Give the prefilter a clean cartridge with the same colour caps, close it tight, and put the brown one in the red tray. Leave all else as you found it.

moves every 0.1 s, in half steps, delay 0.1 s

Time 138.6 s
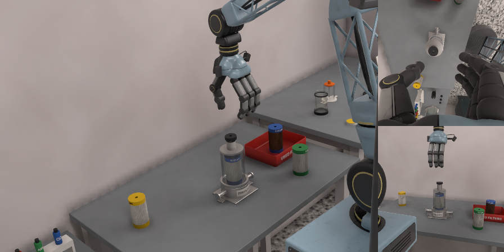C525 R516654618500600500573500431080t500447676i530550678m500551678r470550678e578543531

done
